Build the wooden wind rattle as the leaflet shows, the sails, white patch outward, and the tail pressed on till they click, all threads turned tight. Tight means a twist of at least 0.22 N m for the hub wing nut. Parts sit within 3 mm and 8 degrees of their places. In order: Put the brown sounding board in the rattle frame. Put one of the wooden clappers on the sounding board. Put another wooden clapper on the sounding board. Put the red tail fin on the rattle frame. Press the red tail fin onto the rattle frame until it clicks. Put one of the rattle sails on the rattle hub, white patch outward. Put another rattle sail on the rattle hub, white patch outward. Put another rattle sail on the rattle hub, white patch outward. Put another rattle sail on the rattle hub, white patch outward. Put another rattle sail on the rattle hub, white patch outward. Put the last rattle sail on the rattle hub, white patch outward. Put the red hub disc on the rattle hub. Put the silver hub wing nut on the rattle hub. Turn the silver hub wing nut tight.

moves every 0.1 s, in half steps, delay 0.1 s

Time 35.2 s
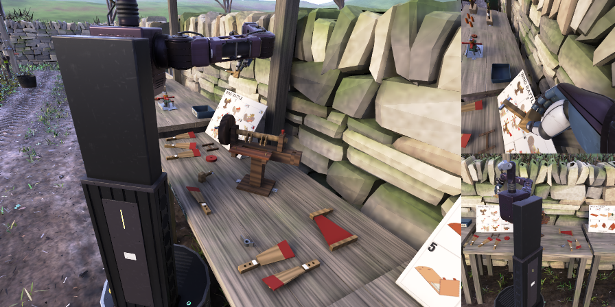C526 R507545595463592488535525590017t513524604i520553605m506553605r492536547l482535543e525510514

R490478515497512500500e486472520
R493488507
hold
hold
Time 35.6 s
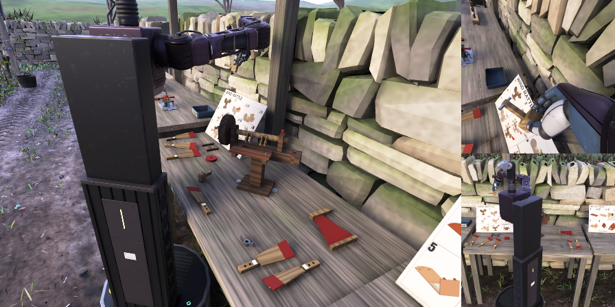C526 R506542598462592489541527587017t513524604i520553605m506553605r492536547l482535543e523507516

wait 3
R497498497
hold
R496498496
hold
R497498497
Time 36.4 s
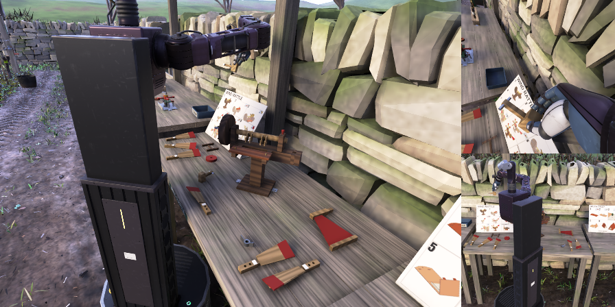C526 R506542598462592489541527587017t513524604i520553605m506553605r492536547l482535543e523507516

hold
B499501497
B496505490
B491511479
B486518466
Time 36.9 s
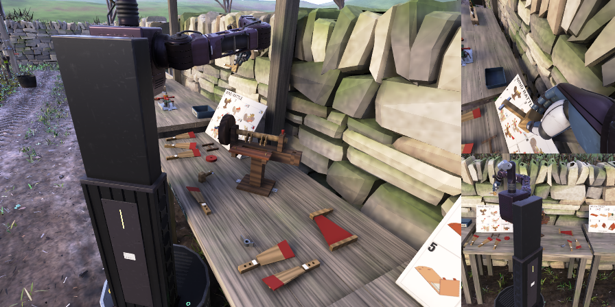C526 R507542596462592490543527586017t513524604i520553605m506553605r492536547l482535543e522507511

B482523455
B479528446
B475532439
B473536431
